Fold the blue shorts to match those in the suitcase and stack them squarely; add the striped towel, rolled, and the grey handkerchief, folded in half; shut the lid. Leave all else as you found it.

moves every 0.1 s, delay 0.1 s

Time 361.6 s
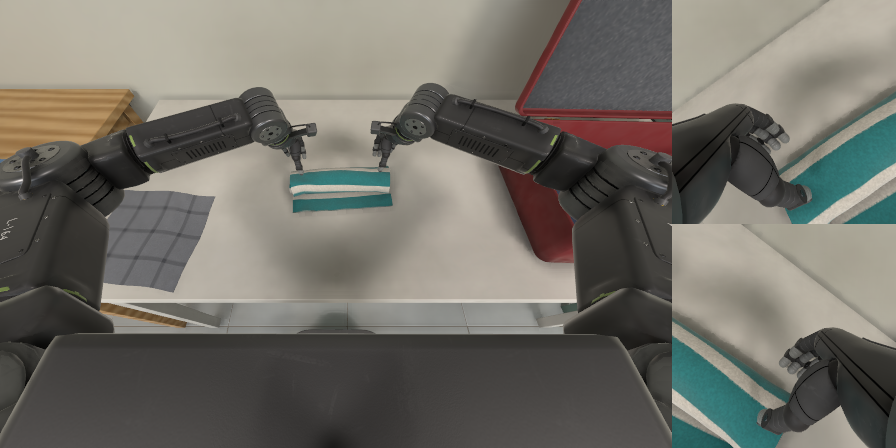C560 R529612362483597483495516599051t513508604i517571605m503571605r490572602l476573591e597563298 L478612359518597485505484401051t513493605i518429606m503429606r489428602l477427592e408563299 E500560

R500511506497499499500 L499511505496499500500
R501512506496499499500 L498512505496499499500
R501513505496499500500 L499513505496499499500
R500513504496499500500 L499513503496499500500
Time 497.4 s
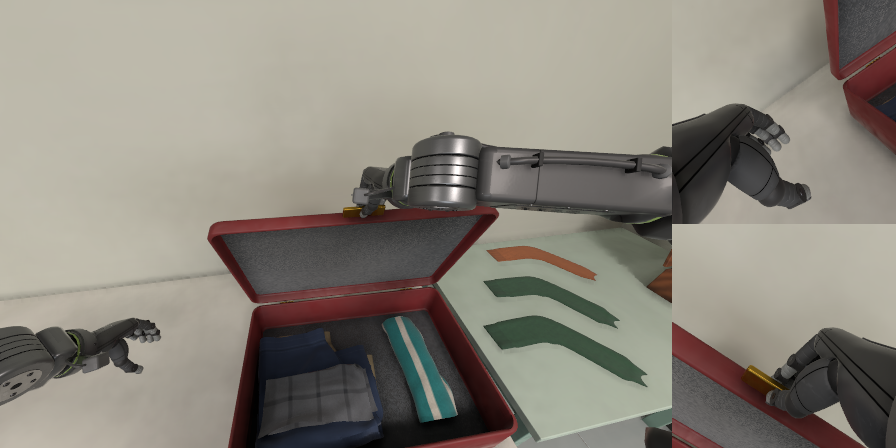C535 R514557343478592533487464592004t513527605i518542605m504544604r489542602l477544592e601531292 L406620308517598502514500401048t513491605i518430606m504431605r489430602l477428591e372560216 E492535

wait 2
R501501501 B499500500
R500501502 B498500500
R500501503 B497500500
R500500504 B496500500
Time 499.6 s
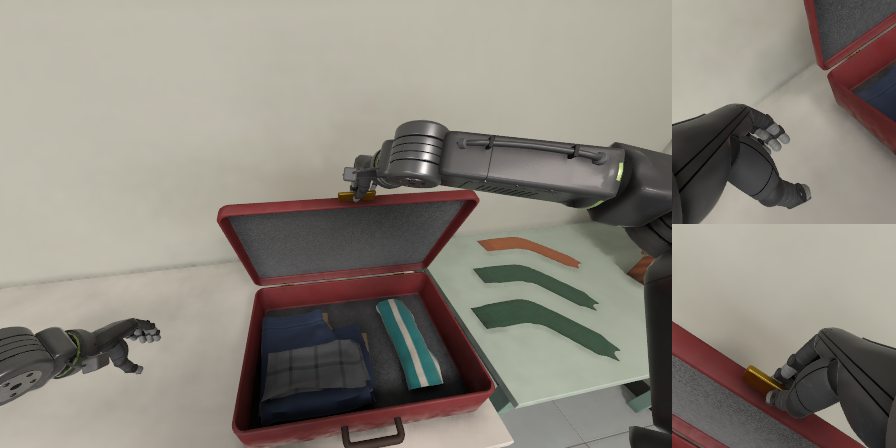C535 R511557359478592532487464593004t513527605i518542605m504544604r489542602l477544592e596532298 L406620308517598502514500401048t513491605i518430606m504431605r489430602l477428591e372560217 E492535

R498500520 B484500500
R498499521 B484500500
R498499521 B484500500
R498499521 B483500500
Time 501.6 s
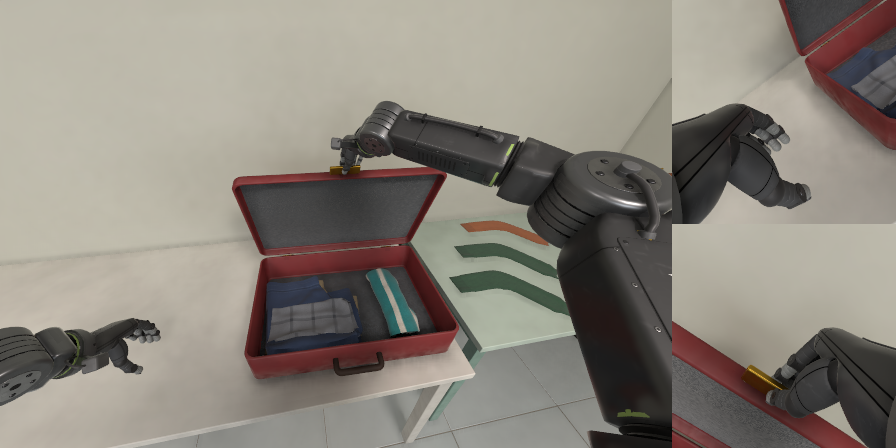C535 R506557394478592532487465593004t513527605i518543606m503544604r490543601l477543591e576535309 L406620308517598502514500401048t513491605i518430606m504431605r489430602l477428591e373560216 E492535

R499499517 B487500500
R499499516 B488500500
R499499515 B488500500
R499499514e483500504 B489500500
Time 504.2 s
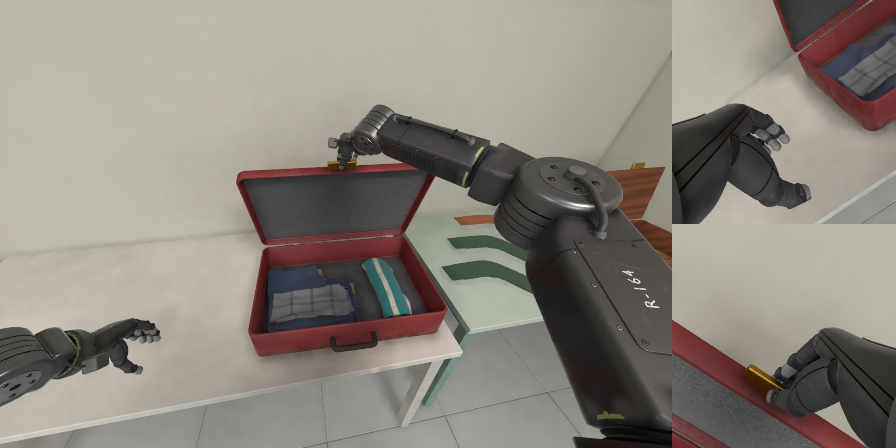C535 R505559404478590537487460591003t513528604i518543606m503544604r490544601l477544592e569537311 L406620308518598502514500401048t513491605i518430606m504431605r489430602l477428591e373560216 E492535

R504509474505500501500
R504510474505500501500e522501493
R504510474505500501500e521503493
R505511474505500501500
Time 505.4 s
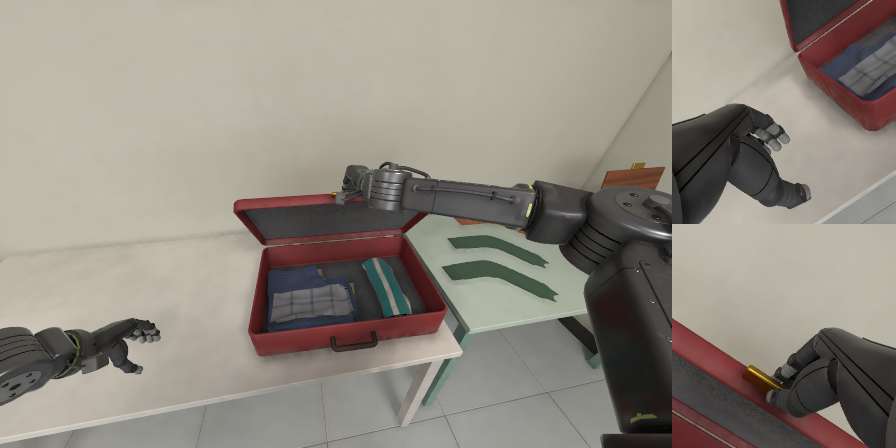C535 R508570381475582552488444582004t513528604i518543606m503544604r490544601l478544592e590544305 L406620308517598502514500401048t513491605i518430606m504431605r489430602l477428591e373560216 E492535

R504515477505500501500
R504515478505500501500
R504516478505500501500
R504515478505500501500
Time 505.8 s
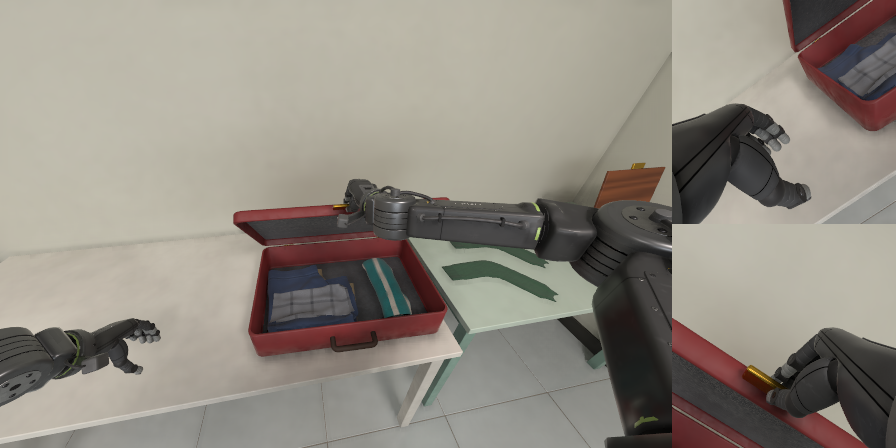C535 R509575375474578557489439579004t513528604i518543606m503544604r490544601l478544592e594548303 L406620308518598502514500401048t513491605i518430606m504431605r489430602l477428591e373560215 E492535

R504516478504500501500
R504516479504500501500
R504517479505500501500
R504517479505500501500e505513497
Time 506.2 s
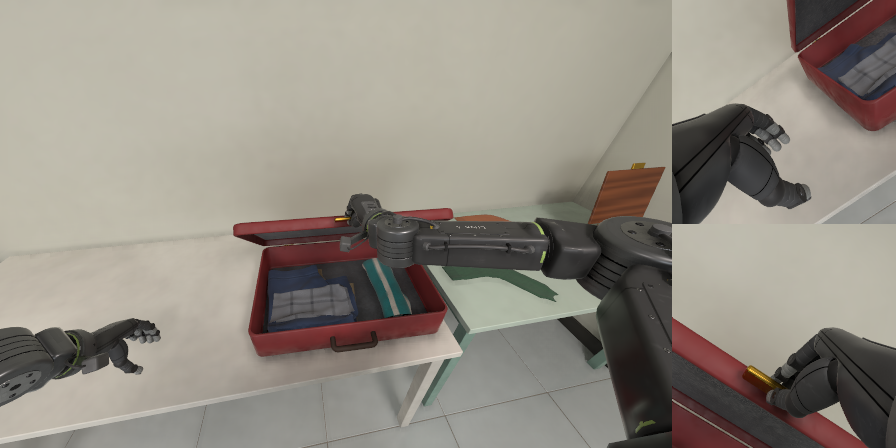C535 R510580368474575561489435575004t513528605i518543606m503544604r490544601l478543592e597553302 L406620308517598502514500401048t513491605i518430606m504431605r489430602l477428591e373560215 E492535

R504518480505500501500e504511498
R504516481504500501500t503524490i499494497r500496498l500499499e503513497
R503515483504500501500e502513498
R503512486503500500500e503510498
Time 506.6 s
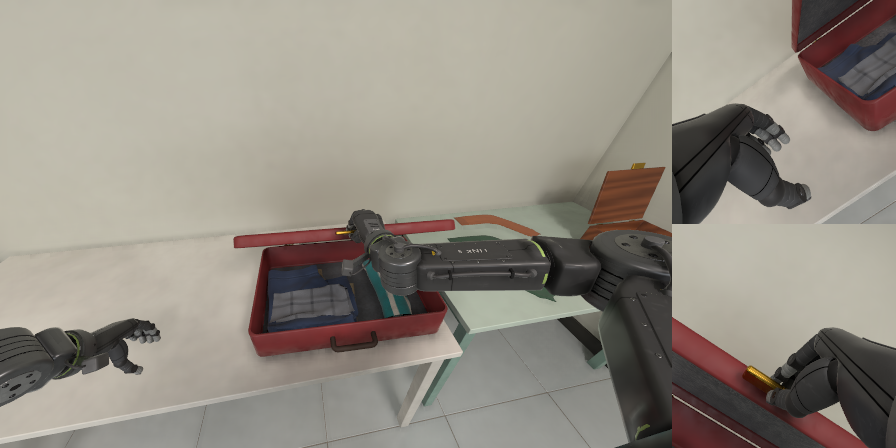C535 R511586363473571565490431571004t513528605i518543606m503544604r490544601l478543591e598558301 L406620308517598502514500401048t513491605i518430606m504431605r489430602l477428591e373560215 E492535

R503509489e500508499
R502504492501500500500e499503500
R502501495
hold
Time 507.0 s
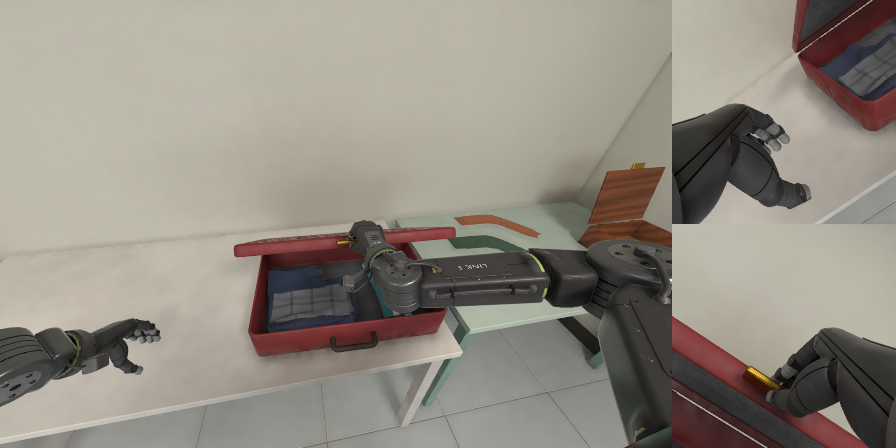C535 R511590359473569567490429569004t513528605i518543606m503544604r489543601l477543591e599560300 L406620308517598502514500401048t513491605i518430606m504431605r489430602l477428591e373560215 E492535

hold
hold
R502501495501501500500
R502504493
R503509489503501501500i499495498l499500500
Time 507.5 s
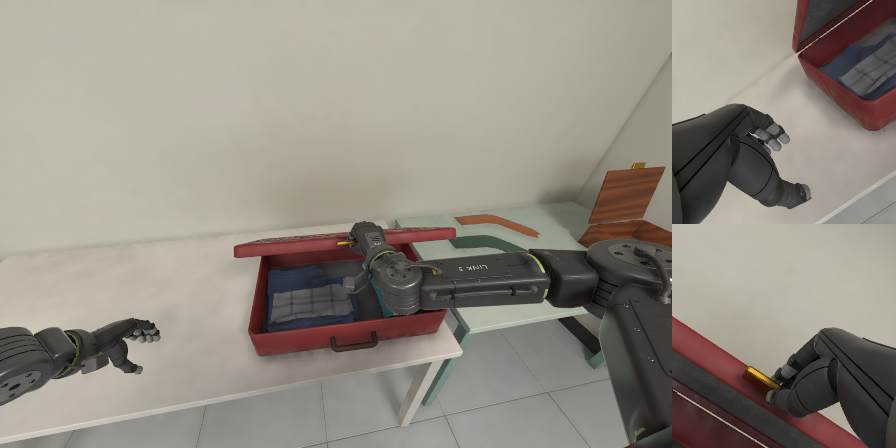C535 R511590359473569567490428569004t513528605i518543606m503544604r489543601l477543591e599560300 L406620308517598502514500401048t513491605i518430606m504431605r489430602l477428591e373560215 E492535

R503512487503500501500
R503514486504500501500
R503515485504500501500
R503516485504501501500
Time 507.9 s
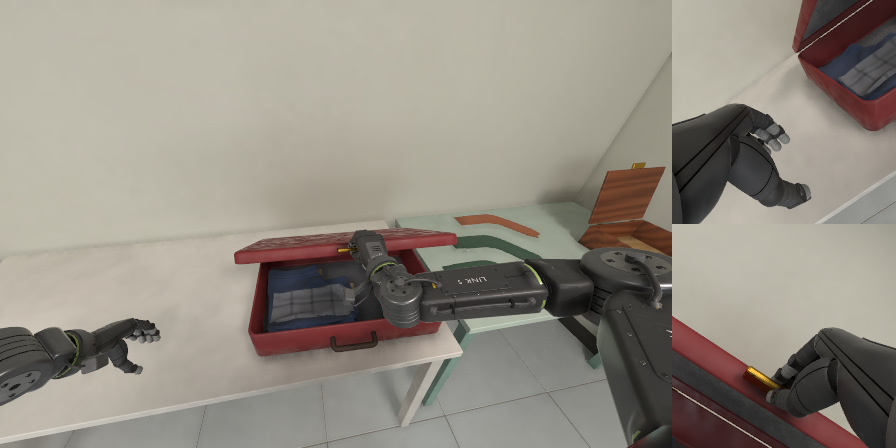C535 R512594356473566570491426566004t513528605i517543606m503544604r489544601l476543591e599564299 L406620308517598502514500401048t513491605i518430606m504431605r489430602l477428591e373560215 E492535

R503516485504501501500
R503517486504500501500
R503517486504500501500e501522494
R503517487504500501500e501526492
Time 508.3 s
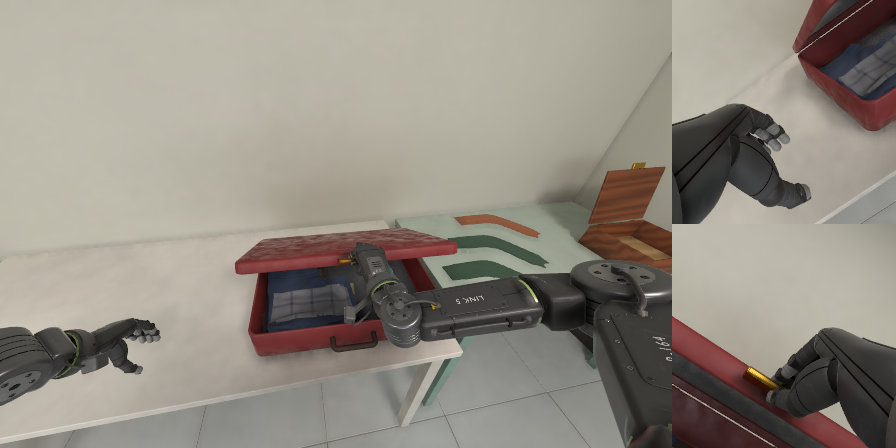C535 R512599352472562573492423563004t512528605i517543606m503544604r489544601l476543591e599569299 L406620308517598502514500401048t513491605i518430606m504431605r489430602l477428591e373560215 E492535

R503517487504500501500e502528490
R503518487504500500500l501499500e503529488
R503518487504500500500e502529487
R503518488505500501500e501529486
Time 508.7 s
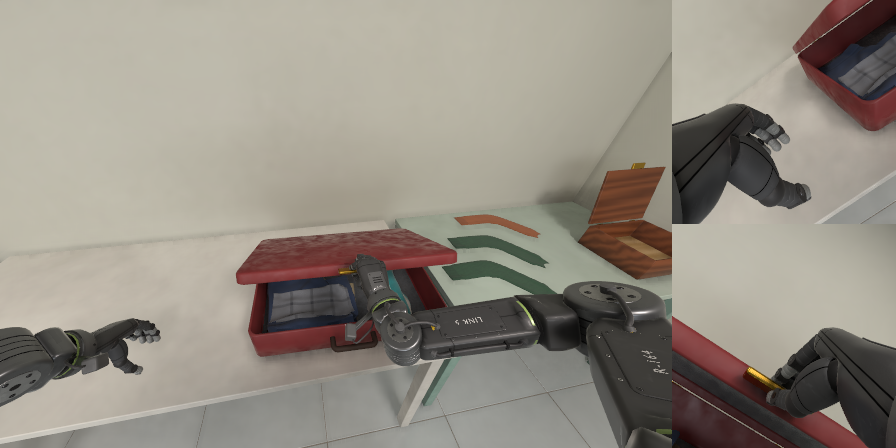C535 R512605349472559576492420559004t512528605i517543606m503544604r489544601l477543591e600578296 L406620308517598502514500401048t513491605i518430606m504431605r489430602l477428591e373560215 E492535

R503518488505500501500e501528486
R503519488504500501500e500528485
R503519489504500501500e500526485
R503519489504500501500e499526484
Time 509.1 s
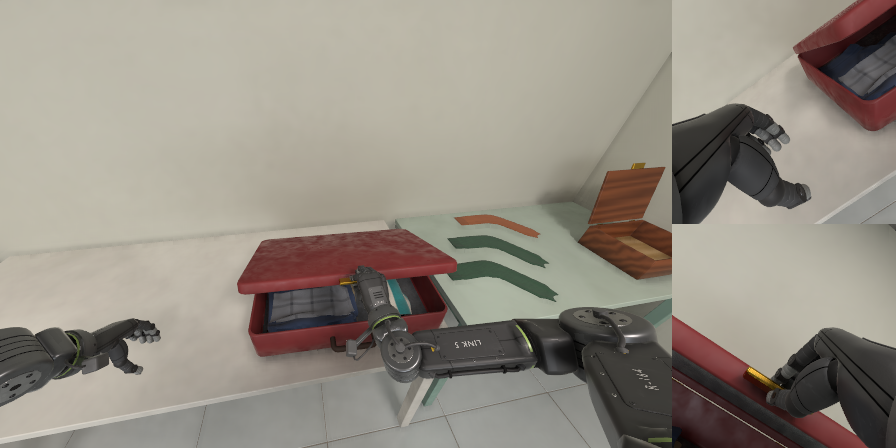C535 R513611346471554579492417555004t512528605i517543606m503544604r489544601l477543591e600587292 L406620308517598502514500401048t513491605i518430606m504431605r489430602l477428591e373560215 E492535

R502519489504500501500e499525483
R502520489504500501500e498525483
R502519490504500501500e497524483
R502520490504501501500e497524482
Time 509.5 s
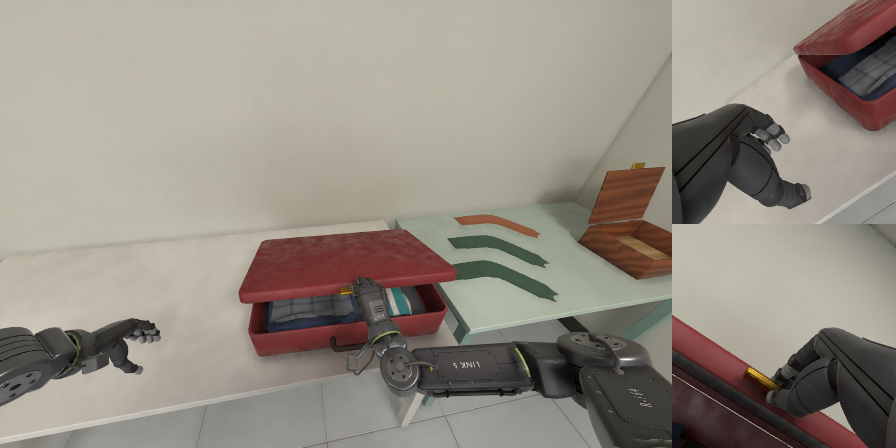C535 R513618344471550581493414551004t512527605i517543606m503544604r489544601l477542591e600595286 L406620308517598502514500401048t513491605i518430606m504431605r489430602l477428591e373560215 E492535

R502520490504500500500e496523482
R502520491504500500500e496523481
R502520491504500501500e496522481
R502520492504500501500e494521481
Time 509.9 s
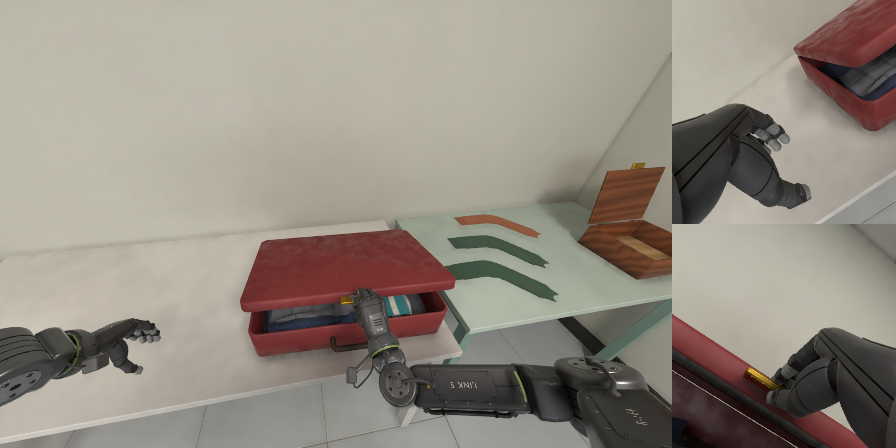C535 R513624342471546584494412546004t512527605i517543606m503544604r489544601l477542591e599602281 L406620308517598502514500401048t513491605i518430606m504431605r489430602l477428591e373560215 E492535

R502520492504500501500e494520482
R502521492504500501500e493517485
R502521492504500501500e492517486
R502519493504500501500e492515487
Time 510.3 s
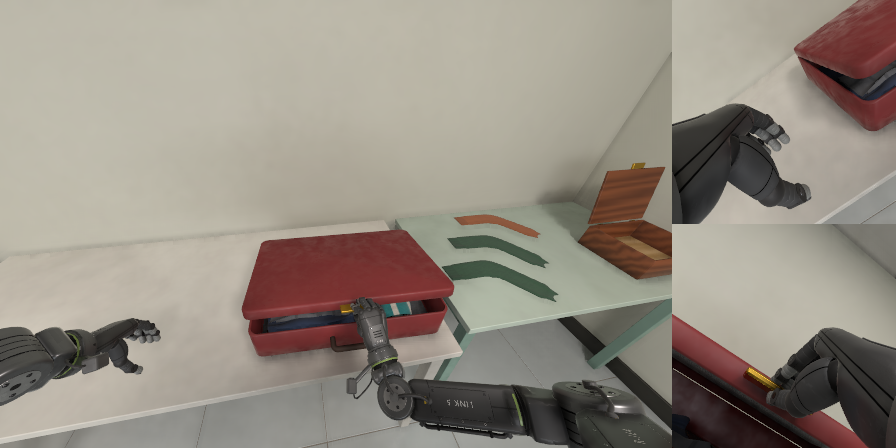C535 R514630340470541586494409541004t512527605i517543606m503544604r489544601l477542591e597608275 L406620308517598502514500401048t513491605i518430606m504431605r489430602l477428591e373560216 E492535

R502518494503500500500e493513488
R502514494502501500500t504525489i500495498r501497499l499500500
R502510495501501500500
R502506496
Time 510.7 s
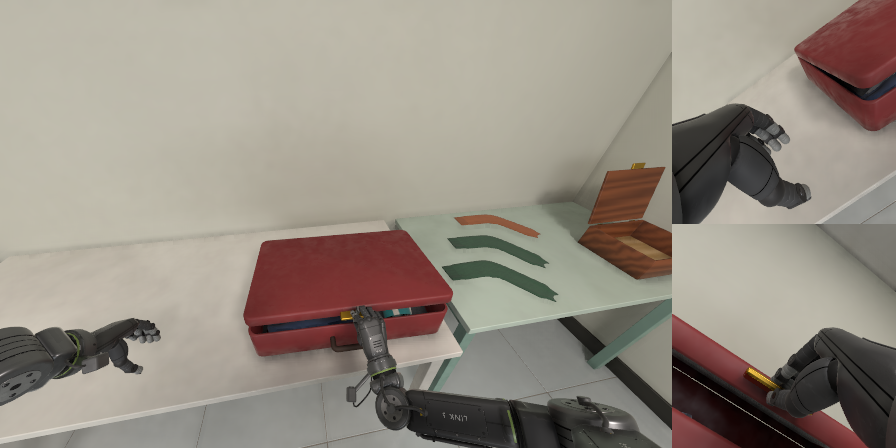C535 R514636339470537588495407537004t512527605i518543606m503544604r489544601l477542591e595613272 L406620308517598502514500401048t513491605i518430606m504431605r489430602l477428591e373560216 E492535

R501503496500500500500
hold
hold
R501499497
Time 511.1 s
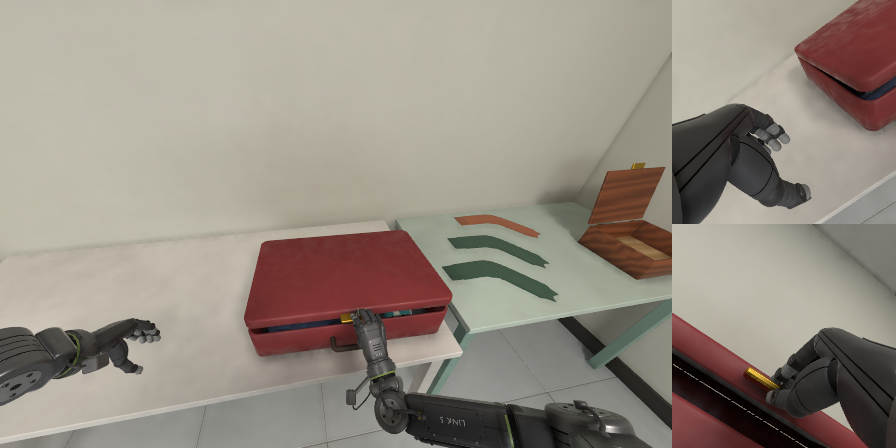C535 R514638339471536589495407536004t513527605i518543606m503544604r490544602l476542591e594614271 L406620308517598502514500401048t513491605i518430606m504431605r489430602l477428591e373560216 E492535

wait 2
R501500497
R502502496
R502504496500500501500
R502505496e498504495
R501505496500499500500e498506492
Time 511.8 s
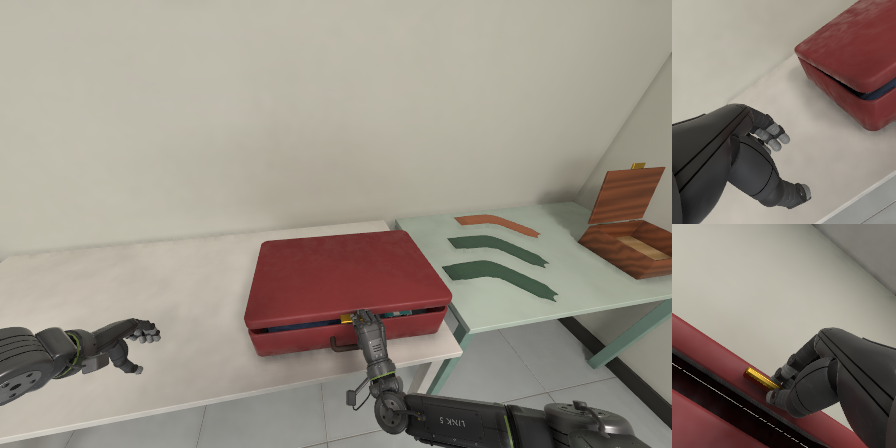C535 R514639339471536589495407536004t513527605i518543606m503544604r490544602l476542591e594614271 L406620308517598502514500401048t513491605i518430606m504431605r489430602l477428591e373560215 E492535

R501505496500499500500e498506491
R502505496
R502505496500500500500
R501505496501500500500
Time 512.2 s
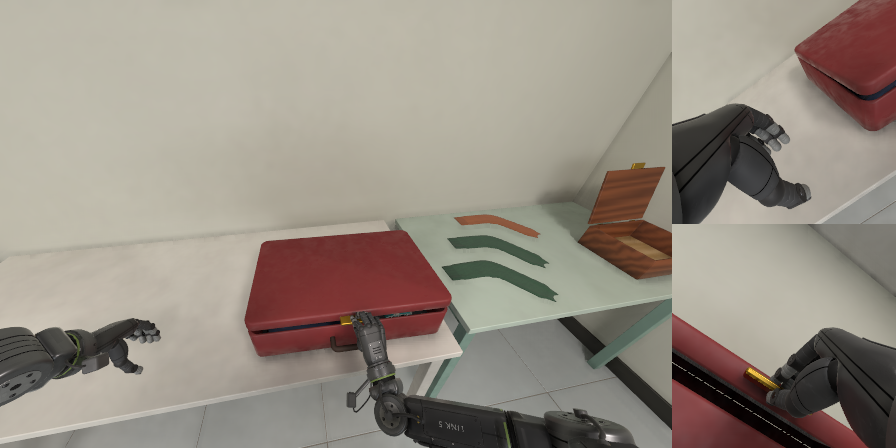C535 R514641339470535589495406535004t513527605i518543606m503545604r490544602l476542591e593616269 L406620308517598502514500401048t513491605i518430606m504431605r489430602l477428591e373560215 E492535

R501505496
R501505496
R501505496500500500500
R501505496
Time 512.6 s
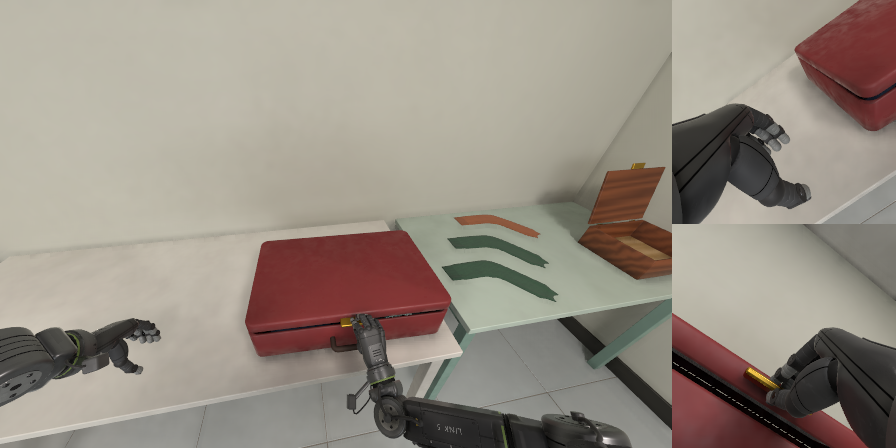C535 R514642338470533589495406533004t513527605i518543606m503545604r490544602l476542591e592617268 L406620308517598502514500401048t513491605i518430606m504431605r489430602l477428591e373560215 E492535

R501505496500500500500
R501505497500500501500
R501505497501500501500e497505495
R501505496e496506493
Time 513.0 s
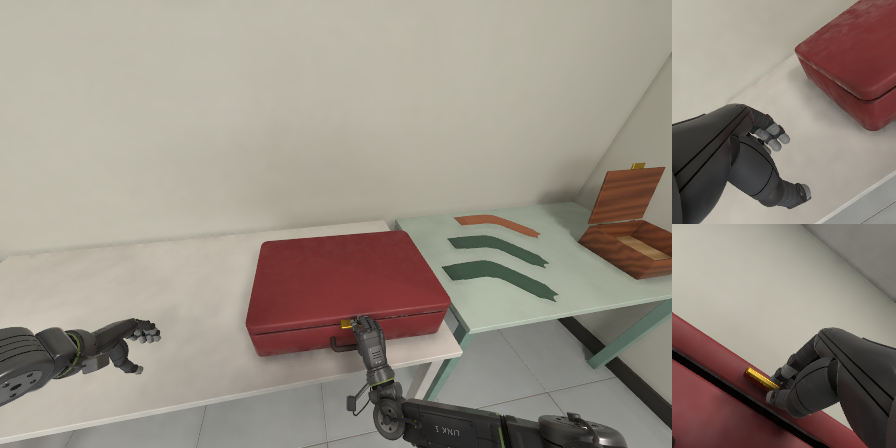C535 R514644338470532590495406532004t513527605i518543606m503545604r490544602l476542591e591617268 L406620308517598502514500401048t513491605i518430606m504431605r489430602l477428591e373560215 E492535

R501505496e496506492
R501505497500500500500e497505494
R502505497
R501506496501500500500
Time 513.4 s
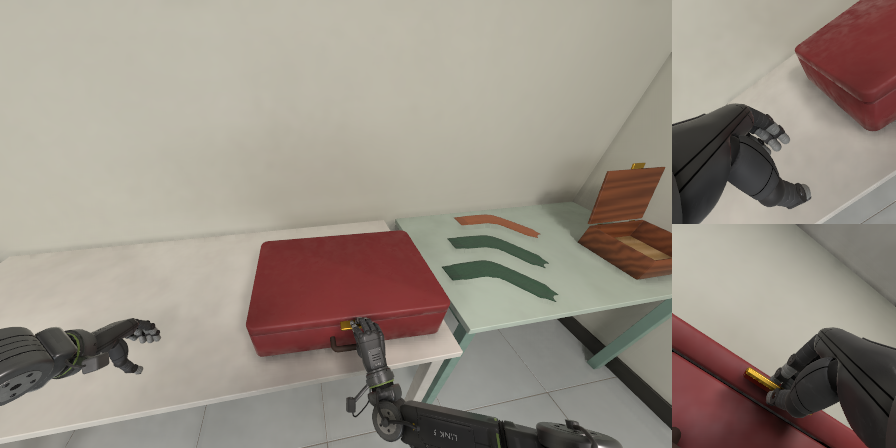C535 R514646338470531590496405531004t513527605i518543606m503545604r490544602l476542591e590619266 L406620308517598502514500401048t513491605i518430606m504431605r489430602l477428591e373560216 E492535

R501506497
R501507497
R501498499t504524489i499493497l501499500
R501498499
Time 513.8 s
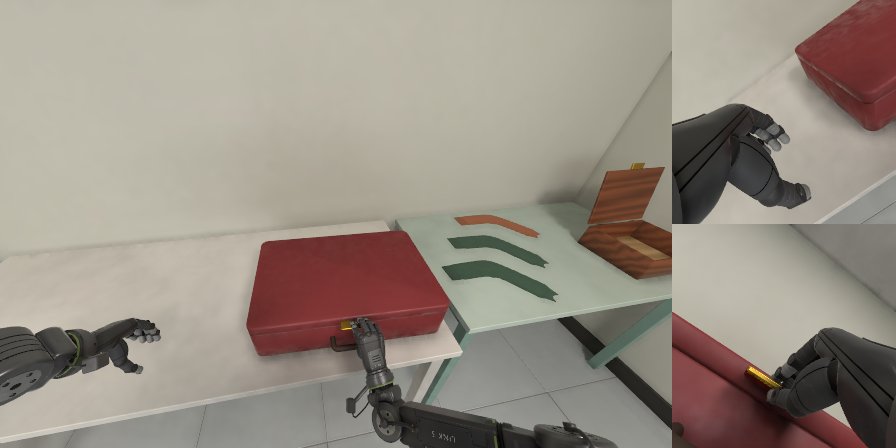C535 R514646338470529591496404529004t513529604i518545606m503546605r490546602l476543591e589620266 L406620308517598502514500401048t513491605i518430606m504431605r489430602l477428591e373560216 E492535

hold
hold
hold
hold
R501499498
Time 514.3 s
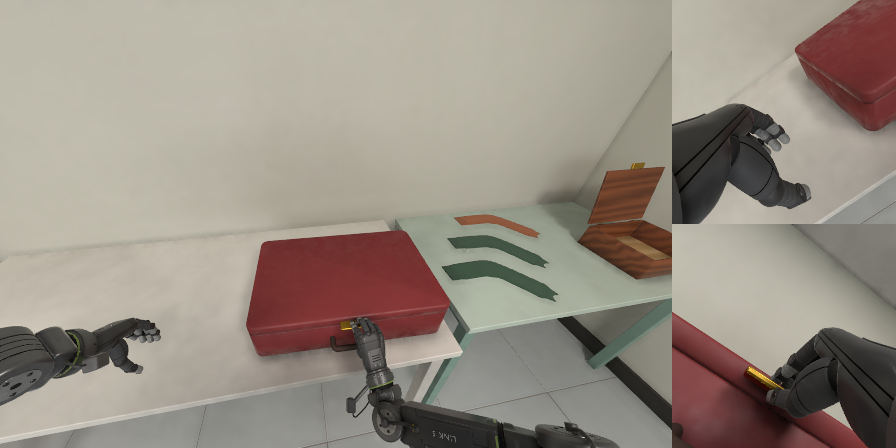C535 R514646338470529591496405530004t513528604i518544606m503545605r490545602l477543592e589619266 L406620308517598502514500401048t513491605i518430606m504431605r489430602l477428591e373560216 E492535

R501500497
hold
R501501497
hold
R501502498
hold
hold
R501503498
hold
hold
R501503498
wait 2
R501503497t502513496i499495499m500497499r500497499 Lt500505500i500495500m500495500r500495500l500496500
R501503496t500501500i500499500m500499500r500499500l500499500 Lt500510500i500489500m500489500r500489500l500491498
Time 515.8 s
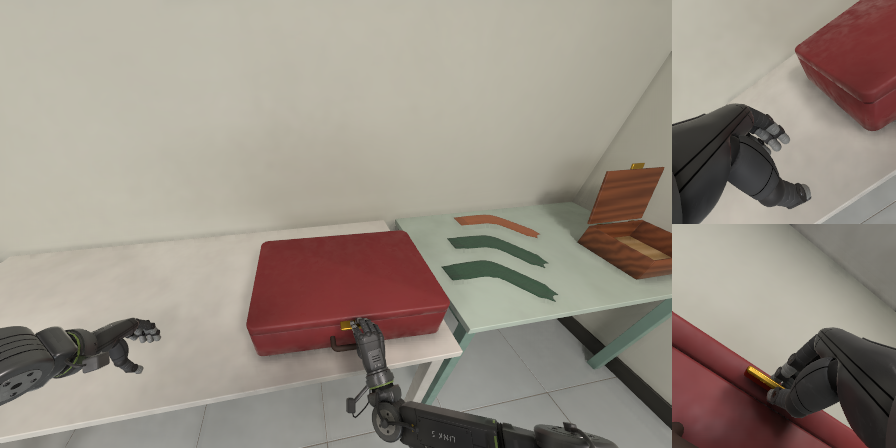C535 R514646338470529591496404529004t513529604i518545606m503546605r490546602l477543592e589620266 L406620308517598502514500401048t513491605i518430606m504431605r489430602l477428591e373560216 E492535

R502503493t500499500i500501500m500501500r500501500l500501500 Lt500515500i500485500m500485500r500487500l500489496
R503502491t500498499m500501499r500501499l500502500 Lt500515499m500485500r500489500l500491496
R503501486t500498500i500501500m500501499r500501499l499502500e504502489 Li500492498r500492500l499493496
R504499481t500497500i500502500m500501499r501501499l499502500e506503483 Lr500494500
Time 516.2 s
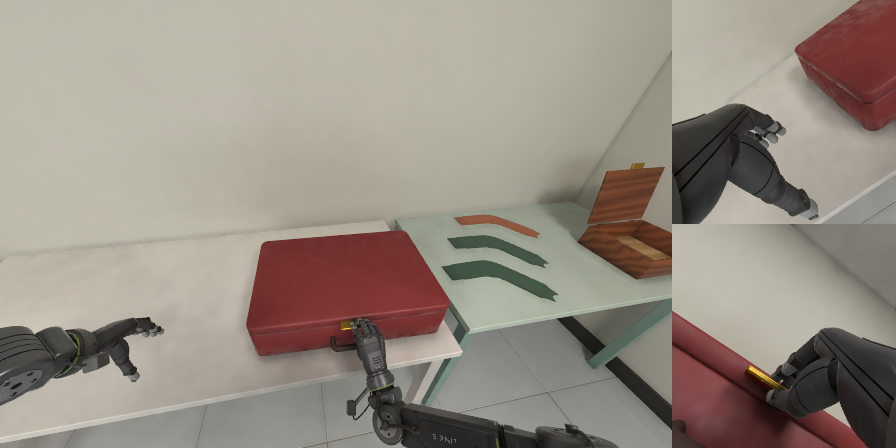C535 R514647337470529591496405530009t513528604i518548607m503549606r489549603l476546592e590620265 L406620308517598502514500401079t513507604i518415605m504415606r489416603l477416588e373560216 E492535

R507497475497500500500t500493501i500509499m500507500r500508500l500510500e512500479 Ll500498499
R510494471494500499500t500489500i500518498m500512500r500512500l501514500
R514486470490500499500t500485500i499519498m500515500r500515500l501517500
R517478472486500499500t500483500i500517499m500516500r500516500l501518499
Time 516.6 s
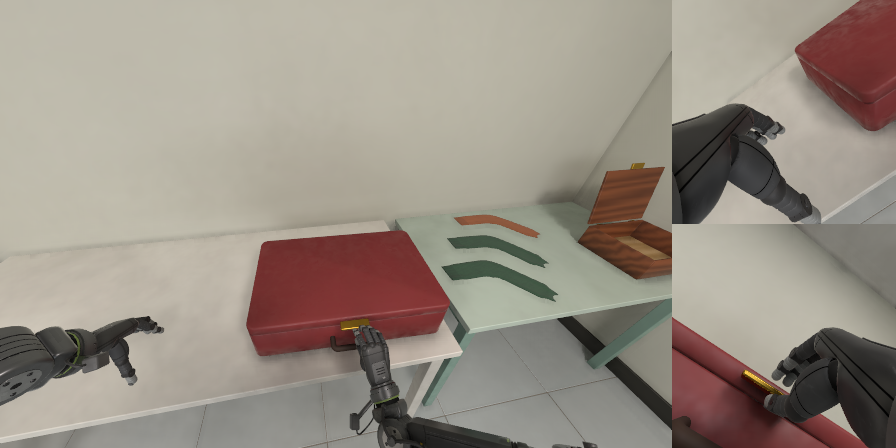C535 R516646330470532590495406533023t513521605i518555606m503556605r489556602l476555592e593620260 L406620308517598502514500401081t513510603i518414605m504411606r489410603l477413586e373560216 E492535

R521469476484500498500t500483500i500515500m500517500r500514500l500517498
R523463480483500498500t500483500i500515500m500518500r500516500l501515497
R524458484482500498500t500485498i500515499m501518500r500517500l500513495
R524456489482500498500i500509499l500509496
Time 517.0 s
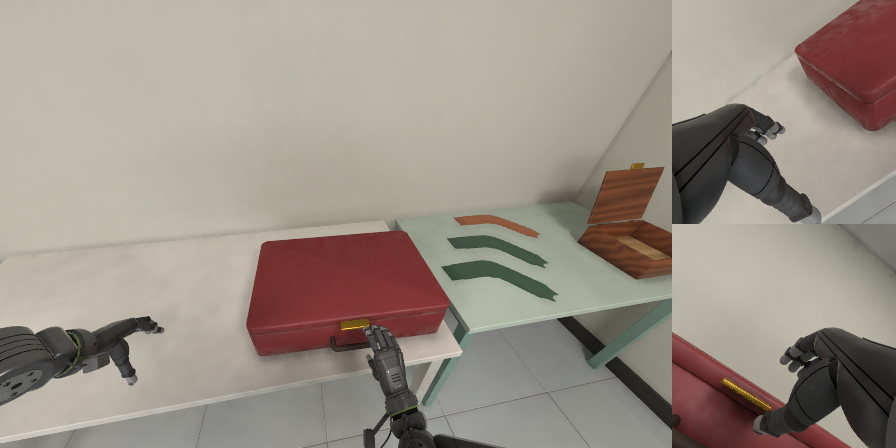C535 R522638322471548583494413548066t512499605i518578606m503578605r489576603l477578591e605612255 L406620308517598502514500401081t513510603i518414605m504410606r489410603l477412586e372560216 E492535

R522458493483499498500t500495499i500506499r500508499l500507497
R519463495485499498500m500502500
R515472496488499498500
R510480497491500498500
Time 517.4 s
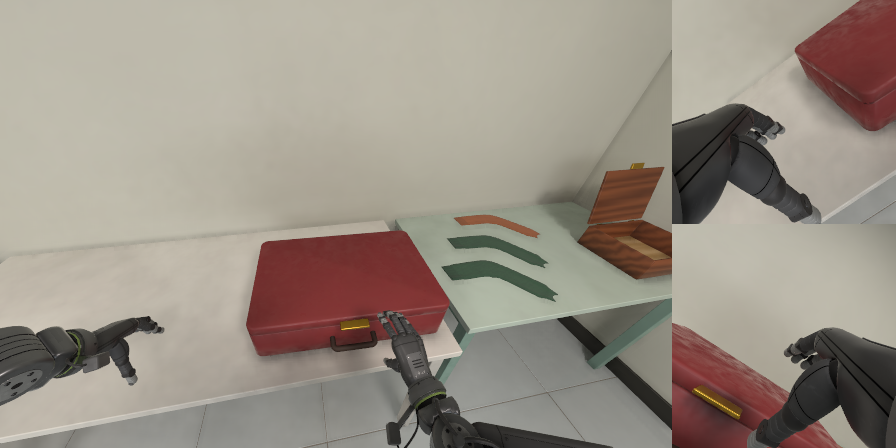C535 R529626319472564572492424564081t512489603i518589604m504590605r489589602l477587586e616599255 L406620308517598502514500401081t513510603i518414605m504410606r489410603l477412586e372560217 E492535

R506488497
hold
R502498499499500500500
hold
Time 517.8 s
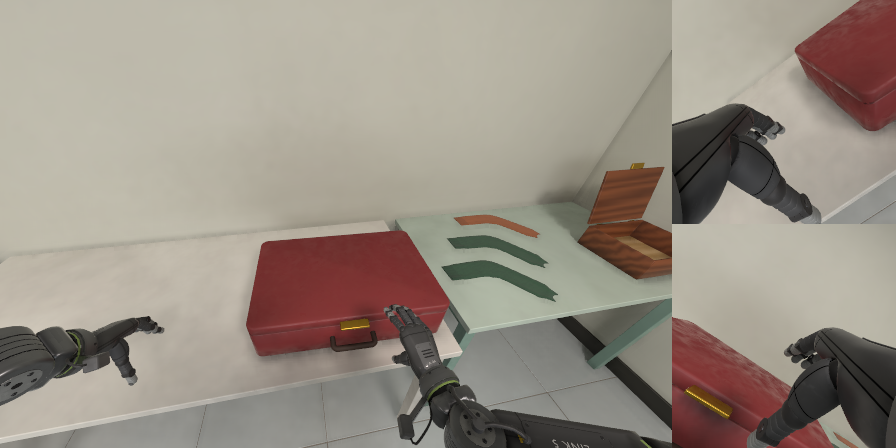C535 R532621318473570566490430570081t512489603i518589604m504590605r489590602l477586587e619594256 L406620308517598502514500401081t513510603i518414605m504410606r489410603l477412586e372560217 E492535

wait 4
R500499499
R499500499
hold
hold
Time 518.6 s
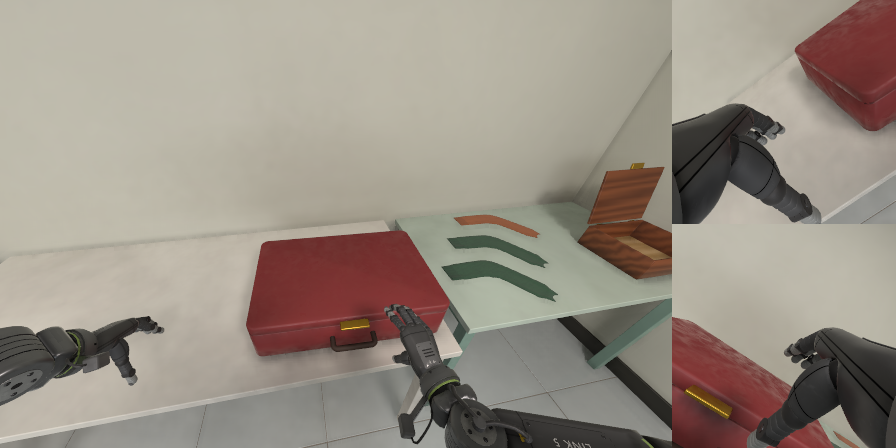C535 R532621318473570566490430571081t512489603i518589604m504590605r489590602l477586587e619593256 L406620308517598502514500401081t513510603i518414605m504410606r489410603l477412586e372560216 E492535

hold
hold
hold
hold
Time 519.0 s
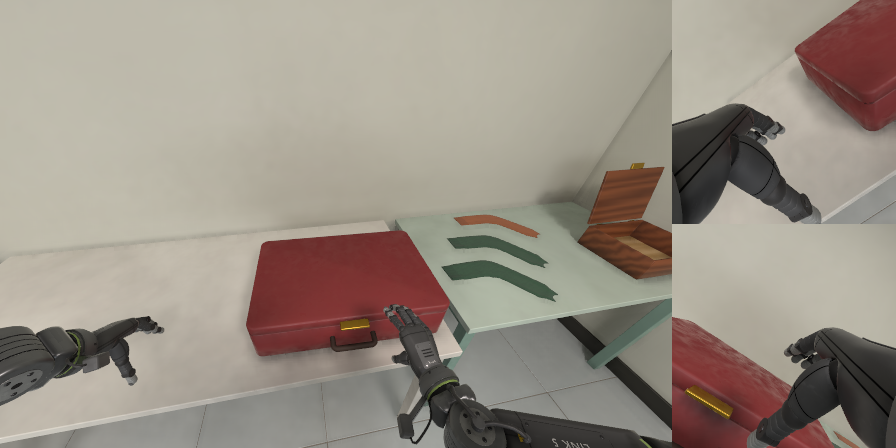C535 R531621318473570566490430571081t512489603i518589604m504590605r489590602l477586587e619594256 L406620308517598502514500401081t513510603i518414605m504410606r489410603l477412586e372560216 E492535

hold
hold
hold
hold
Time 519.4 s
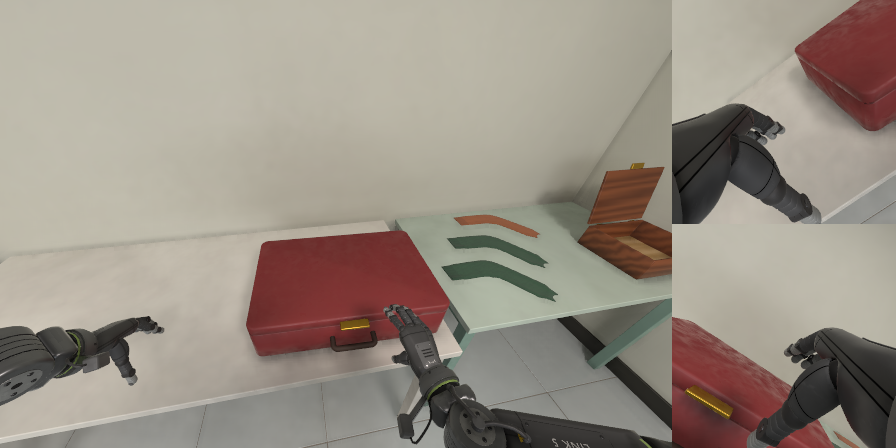C535 R531621318473570566490430571081t512489603i518589604m504590605r489590602l477586587e619594256 L406620308517598502514500401081t513510603i518414605m504410606r489410603l477412586e372560216 E492535

done
